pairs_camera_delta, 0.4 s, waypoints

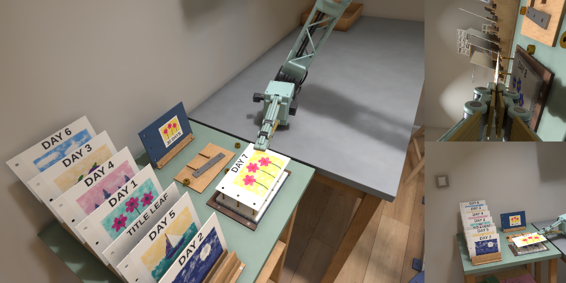R 138 12 737, -39 68 -61, 12 70 70, 1. Base. Camera 574, -7 -75 -66

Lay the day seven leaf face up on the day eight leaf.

position x=+1 y=+10 z=+9 rotation rx=+0.0 ry=+0.0 rz=+0.1 grip=-1 | base forward=+0 left=+0 turn_left=+0.0
